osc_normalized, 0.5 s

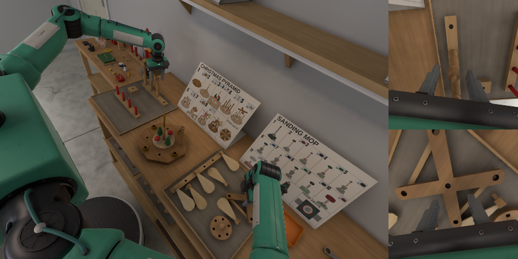R 609 -427 56, 1 0 -100, -70 -71 -1, 52. L 692 339 150, -1 1 -100, -97 25 1, 48. Base. Camera 181 -432 773, 52 42 -74, 74 -65 14

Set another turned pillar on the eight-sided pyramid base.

[0.000, 0.000, 0.000, 0.000, 0.000, 0.000, 0.05, -0.001, -0.001, -0.069, 0.000, 0.000, 0.000, 0.13, 0.000, 0.000, 0.000]
